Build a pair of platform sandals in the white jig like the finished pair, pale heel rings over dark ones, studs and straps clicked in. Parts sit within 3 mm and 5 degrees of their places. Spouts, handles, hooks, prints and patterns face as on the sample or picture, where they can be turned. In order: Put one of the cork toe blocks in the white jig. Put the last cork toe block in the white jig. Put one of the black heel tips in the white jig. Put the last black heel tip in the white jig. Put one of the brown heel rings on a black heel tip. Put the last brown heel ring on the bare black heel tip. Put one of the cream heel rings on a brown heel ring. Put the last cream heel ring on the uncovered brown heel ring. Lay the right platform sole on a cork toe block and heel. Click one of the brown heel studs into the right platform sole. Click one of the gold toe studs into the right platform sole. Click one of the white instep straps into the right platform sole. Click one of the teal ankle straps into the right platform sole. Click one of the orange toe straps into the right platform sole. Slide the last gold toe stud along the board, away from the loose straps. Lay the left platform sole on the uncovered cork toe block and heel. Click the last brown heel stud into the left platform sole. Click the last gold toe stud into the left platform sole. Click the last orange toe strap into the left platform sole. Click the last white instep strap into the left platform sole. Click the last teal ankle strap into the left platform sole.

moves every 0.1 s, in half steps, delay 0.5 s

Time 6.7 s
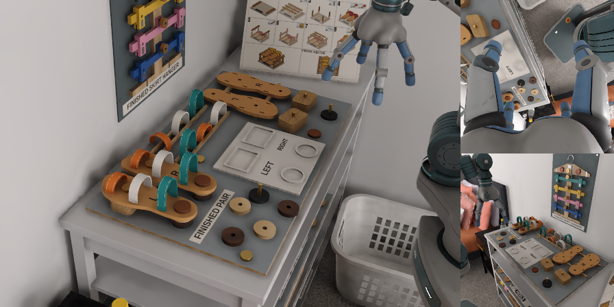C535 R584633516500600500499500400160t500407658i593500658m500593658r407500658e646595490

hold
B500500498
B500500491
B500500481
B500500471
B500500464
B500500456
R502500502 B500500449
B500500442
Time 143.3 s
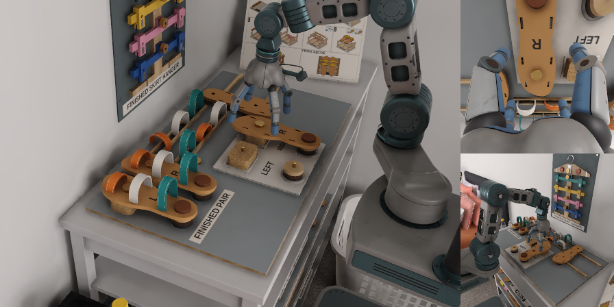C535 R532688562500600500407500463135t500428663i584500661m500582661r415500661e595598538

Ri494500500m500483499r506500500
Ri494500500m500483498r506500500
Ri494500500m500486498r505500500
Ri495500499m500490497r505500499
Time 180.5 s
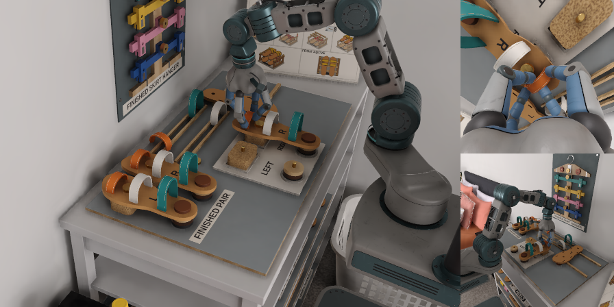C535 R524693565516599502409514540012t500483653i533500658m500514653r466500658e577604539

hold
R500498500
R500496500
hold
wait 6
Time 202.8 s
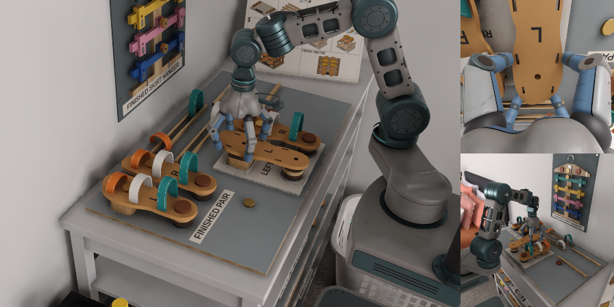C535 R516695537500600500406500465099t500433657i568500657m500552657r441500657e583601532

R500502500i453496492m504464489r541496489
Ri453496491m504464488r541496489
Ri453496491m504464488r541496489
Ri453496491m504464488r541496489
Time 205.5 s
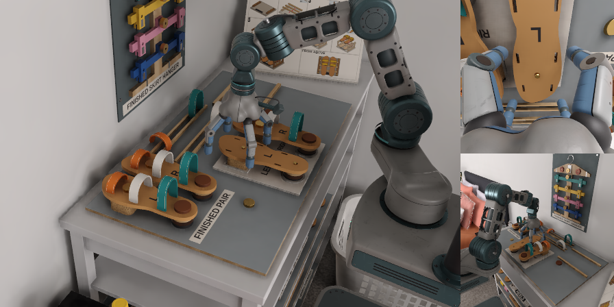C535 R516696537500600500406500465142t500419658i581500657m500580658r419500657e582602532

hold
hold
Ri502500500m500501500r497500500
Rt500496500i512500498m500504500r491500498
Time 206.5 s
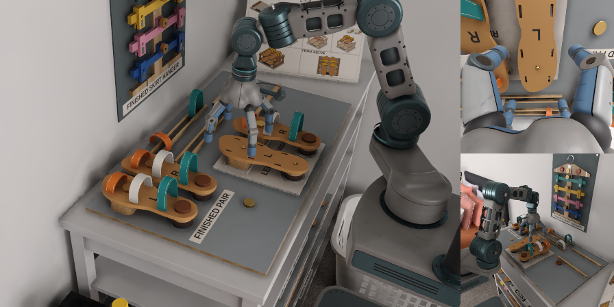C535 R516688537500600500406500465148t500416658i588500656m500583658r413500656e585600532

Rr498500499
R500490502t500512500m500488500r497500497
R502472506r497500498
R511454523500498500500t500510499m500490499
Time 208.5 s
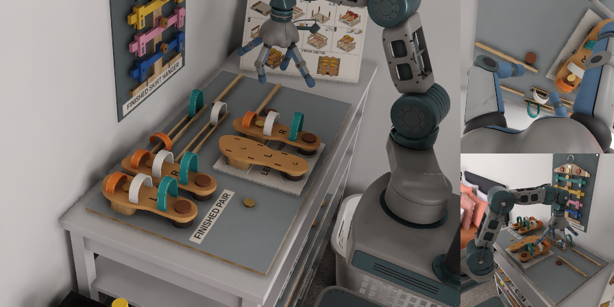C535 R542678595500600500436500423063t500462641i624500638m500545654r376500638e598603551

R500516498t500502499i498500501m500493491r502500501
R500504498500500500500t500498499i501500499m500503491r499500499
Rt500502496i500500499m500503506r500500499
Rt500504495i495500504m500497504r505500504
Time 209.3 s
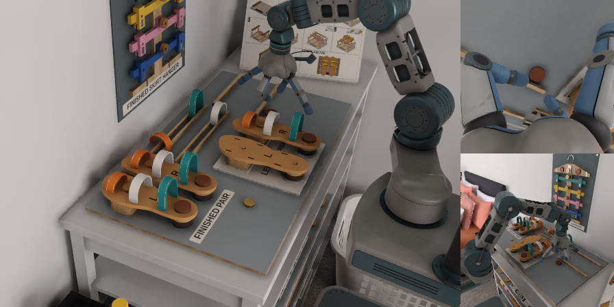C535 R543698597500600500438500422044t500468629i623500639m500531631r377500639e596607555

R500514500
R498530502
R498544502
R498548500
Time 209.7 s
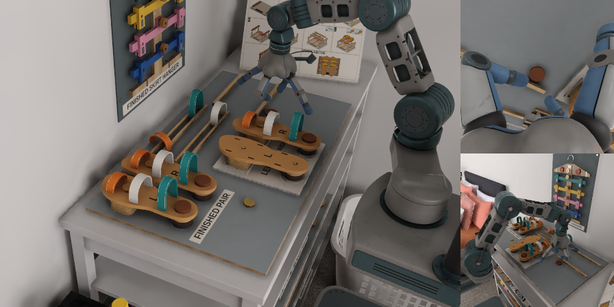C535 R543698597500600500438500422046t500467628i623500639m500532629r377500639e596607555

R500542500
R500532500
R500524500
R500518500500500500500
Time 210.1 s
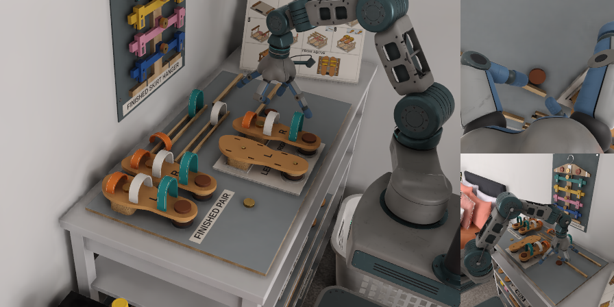C535 R543704598500600500438500422047t500467628i623500638m500533628r377500638e594609556

R500516500
R500514500i499500501r501500501
R502514500
Ri498500502
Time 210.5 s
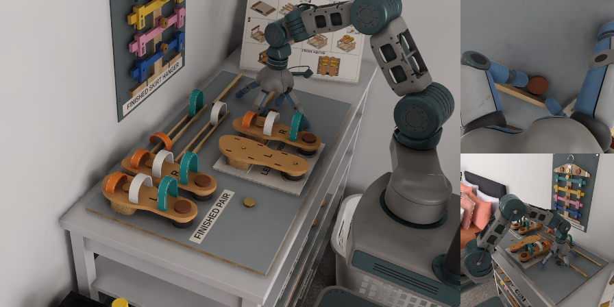C535 R543711598500600500438500422047t500467628i623500638m500533628r377500638e592611557

R502512498
hold
Rt500505499m500495499
Rr502500502
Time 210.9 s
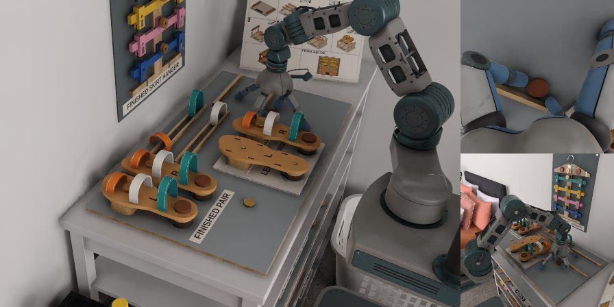C535 R543713598500600500438500422047t500467628i626500636m500533628r375500637e591612558

Rt500505500i497500503m500495500
Rt500505500m500495500r502500502
Rt500505500m500495500
Rt500505500i497500503m500495500
Rt500505500m500495500
Rt500500499m500499500
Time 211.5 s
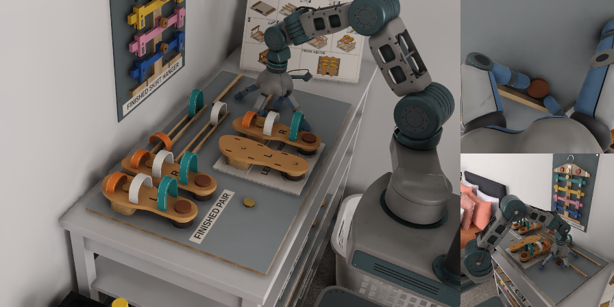C535 R543713598500600500438500422039t500471627i627500635m500529627r374500636e591612558

Rt500501498i494500505m500498498r505500505
Rt500502498i494500506m500497497r506500506
hold
Rr507500507
Ri493500506r507500507
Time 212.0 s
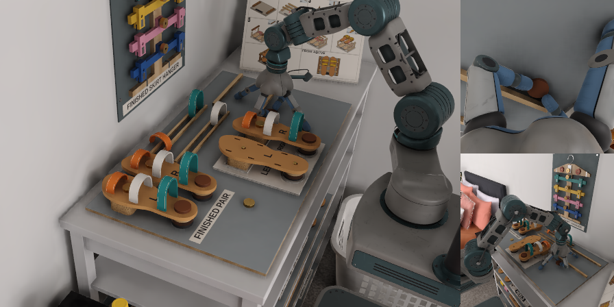C535 R543713598500600500438500422028t500477628i627500635m500525628r374500636e591612558

Ri493500507
hold
R502510500i494500506r507500507
R502504498i493500507
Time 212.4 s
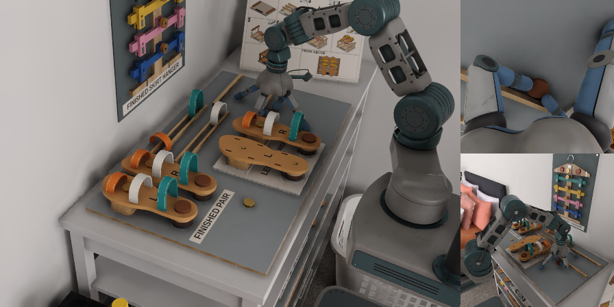C535 R543713598500600500438500422029t500477628i627500635m500525627r375500637e591612558

R502498498
R502492500
R500486500i493500507r508500506e508502498
R500474500i492500506r508500506
R502460498i492500506r507500505
R501438490500496500500i493500505r507500505
R503420476500492500500i493500505r507500505
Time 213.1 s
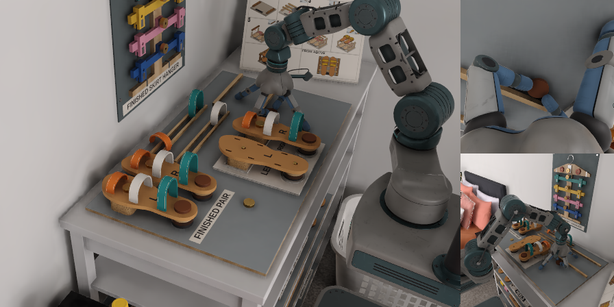C535 R543712598500600500438500422029t500477628i625500637m500525627r377500639e592611558

R505418448500482500500i493500505m500496497r507500505
R509426423500472498500i493500504r507500504
R511442413500466498500
R511454411498464498500
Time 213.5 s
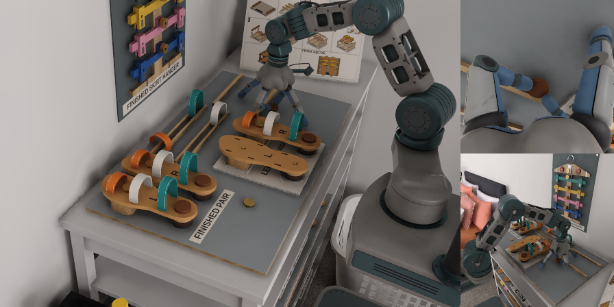C535 R543707598500600500438500422029t500477628i615500645m500525627r385500646e594610556

R511466413498464498500i497500502r502500501
R509472415498462500500
R509476417498462500500
R509478419498464498500
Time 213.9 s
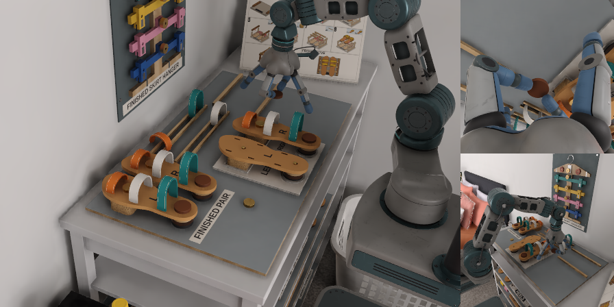C535 R544690587500600501448501415029t500477628i607500651m500524627r394500651e601603548

R509480419500464498500
R509484419500462500500
R511486415498462500500
R511490411498464498500
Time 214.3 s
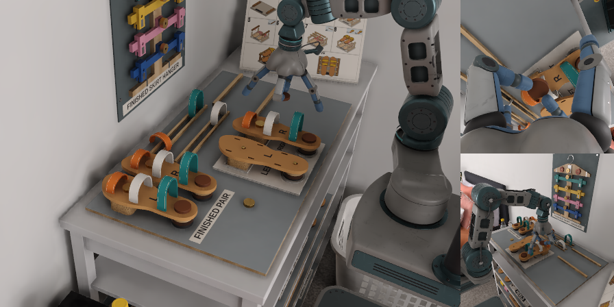C535 R546682569500600501473501404029t500477628i603500653m500524627r397500653e609597538

R510500403498464498500
R512514399498466500500
R511542409498470500500
R508568425498476500500
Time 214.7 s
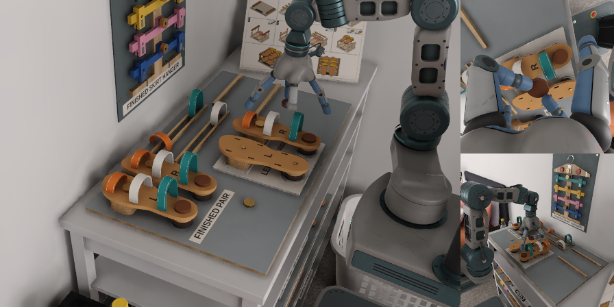C535 R548678552500600501500501400029t500477628i602500654m500524627r397500653e616595532

R503580456
R503576484
R502558498498500500500
R500536502
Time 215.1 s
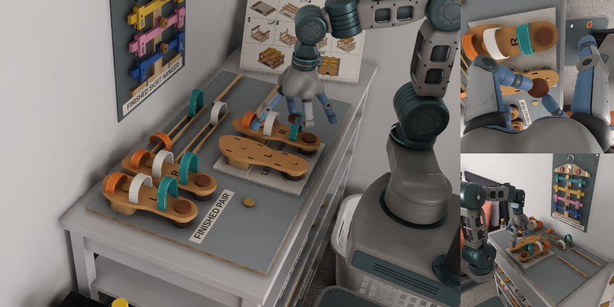C535 R551678531500600501526501404029t500477628i602500654m500524627r397500653e621594530

R500516502500500500500
hold
R500500500
hold
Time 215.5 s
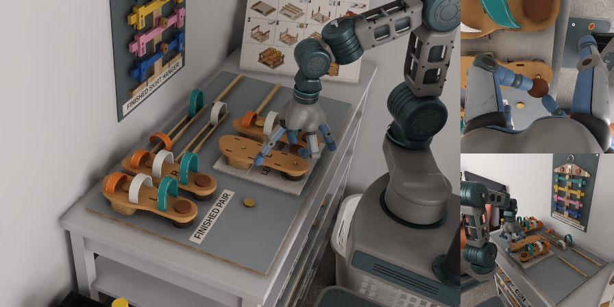C535 R552695521500600500537500407029t500477628i602500654m500524627r397500653e614595529

hold
hold
hold
R500506500e500504494
R500512500
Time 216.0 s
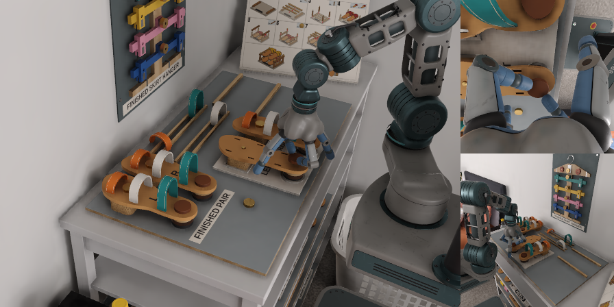C535 R552698521500600500537500407029t500477628i602500654m500524627r397500653e613595529

R502514500
R500512500
R500508502
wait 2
R500510500t500503498i501500499
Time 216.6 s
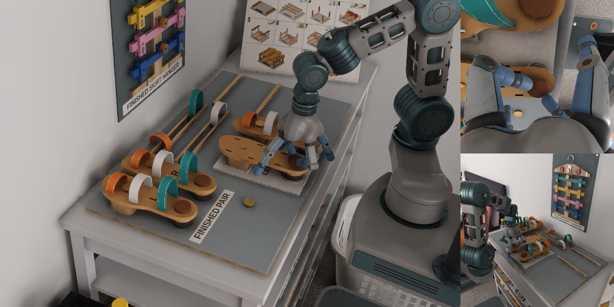C535 R552700521500600500537500407029t500477628i602500654m500524627r397500653e612595528

R502518500t500504497m500493496r501500501
R502526500i499500500r503500501
R502530500t500503499i497500501m500495498r502500501
R502530500t500502500i502500499m500497500r497500498
Ri506500497r493500496
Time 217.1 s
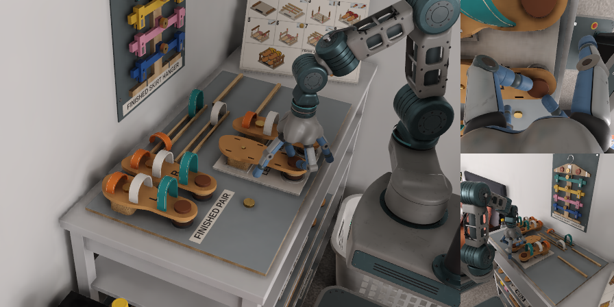C535 R552701521500600500537500407029t500477627i602500654m500525627r397500653e612595528

Ri507500496r492500496
Ri506500496m500496501r494500496
hold
Ri503500498r497500498
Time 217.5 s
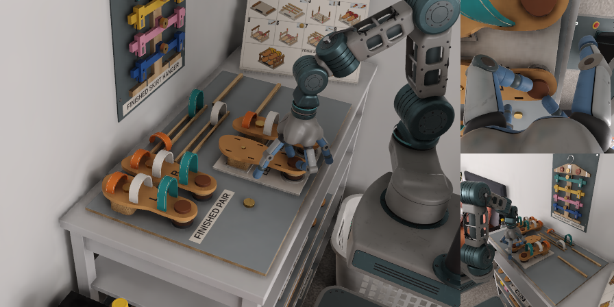C535 R552702521499600500537500407029t500477626i601500654m500525625r399500654e611595528

hold
hold
R504518500
R504510500
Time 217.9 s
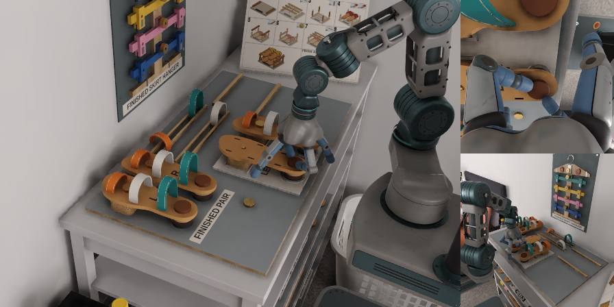C535 R552702521499600501537501407028t500477625i608500650m500525624r392500650e611595528

R502502500
R502494500
R502494500
hold
hold
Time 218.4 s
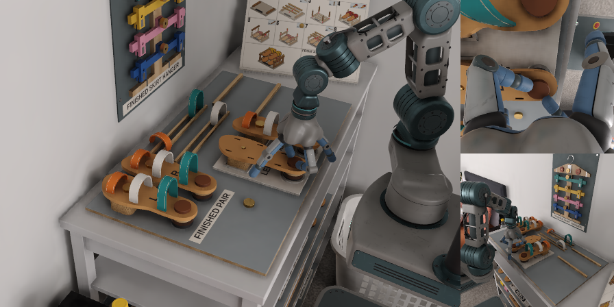C535 R552702521499600500537501407028t500477626i610500648m500525625r389500648e611595528

hold
hold
hold
hold
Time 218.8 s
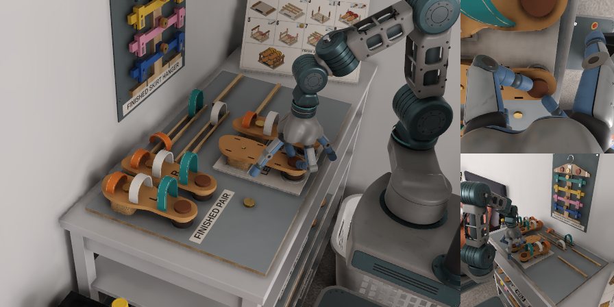C535 R552701521500600500537500407028t500477627i610500648m500524627r389500648e612595528

R500502500
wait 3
Rt500501499m500498498
Rt500501500m500501500
Rt500498500m500502500
Rt500495500m500505500
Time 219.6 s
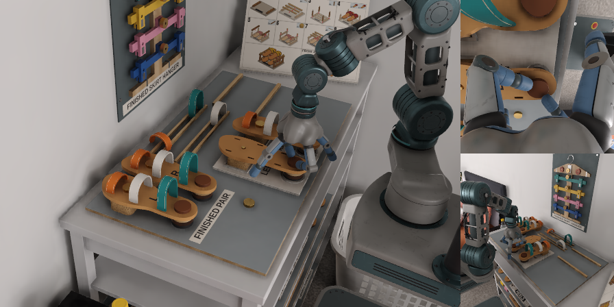C535 R552701521500600500537500407028t500477627i610500648m500524627r389500648e611595528

Rt500489501i504500497m500509501r496500498
Ri508500494m500507500r492500494
Rt500495501i509500493r491500493
Rt500499500i507500494r493500494
Ri505500496r495500495
Ri505500497
Rr498500498
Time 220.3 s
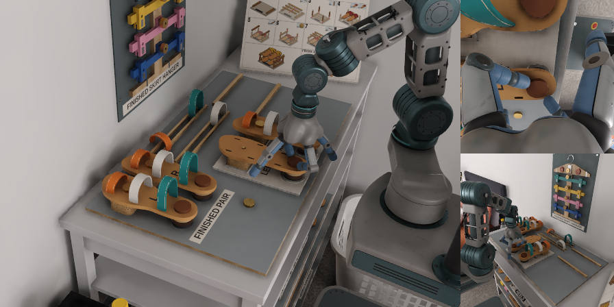C535 R552701521500600500537500407042t500469628i612500647m500531628r386500647e611595528

hold
Rr499500499
R500490500t500505499m500495500
R500472500
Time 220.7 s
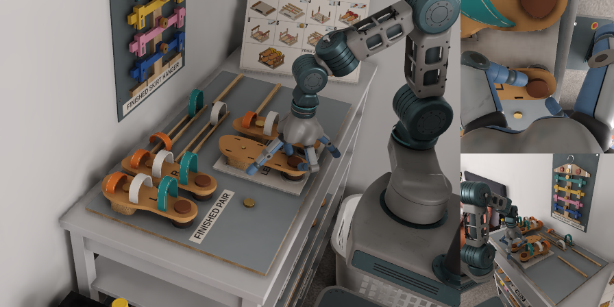C535 R552701521500600500537500407048t500466628i621500640m500533627r378500640e611595528

R494458492500504500500t500505499m500495500
R479454479500514500500t500501499m500498499r501500501
R466466468500524500500t500501500m500499500r499500500
R462486464500532500500
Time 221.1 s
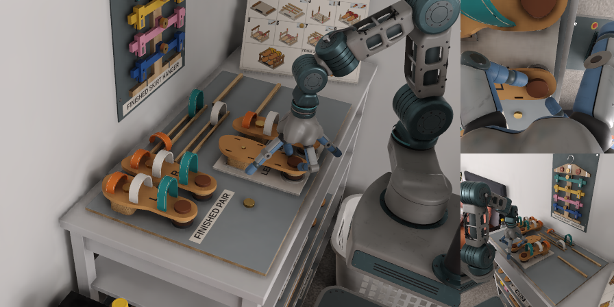C535 R552701521500600500537500407047t500467628i624500638m500533627r376500638e611595528

R464504466500536500500
R466510470500538500500
R468512472500538500500
R470510472500536500500
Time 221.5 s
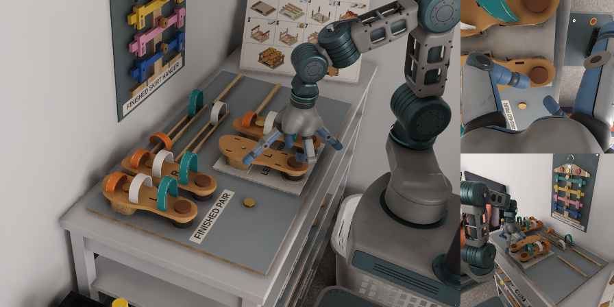C535 R548692517500600500528500404037t500471627i624500638m500528627r376500638e612595528

R472512474498536500500
R472510474498538500500
R472510476500538500500
R472512474500538502500e473514486
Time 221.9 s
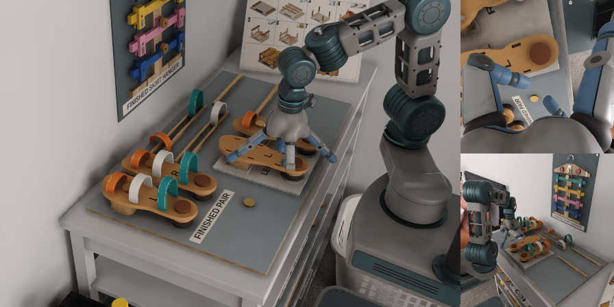C535 R542693511500600501504501400036t500472627i624500638m500528627r375500638e606596526

R472512472500538502500
R472512472500538500500
R466518470500538500500
R464526468500538500500
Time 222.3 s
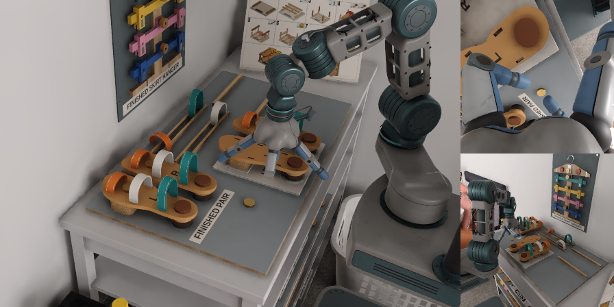C535 R536695505501600500476500403036t500472627i624500638m500528627r375500638e598597524

R470530472498530502500
R479534479498516502500
R489528491500508500500
R496514496500502500500
